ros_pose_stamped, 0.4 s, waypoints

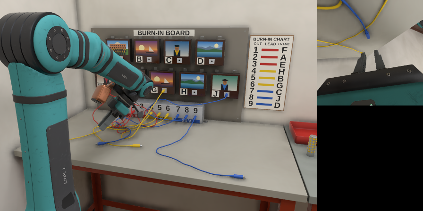R 472 162 880, -51 51 -69, -71 -71 0, 24. Camera -325 -465 1277, 86 41 -30, 43 -90 -1
pose: {position: {x: 0.4723, y: 0.1616, z: 0.8796}, orientation: {x: -0.850, y: 0.352, z: 0.362, w: 0.150}}
gripper: {position: 0.0245}

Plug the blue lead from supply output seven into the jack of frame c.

pose: {position: {x: 0.4687, y: 0.1620, z: 0.8149}, orientation: {x: -0.851, y: 0.344, z: 0.368, w: 0.148}}
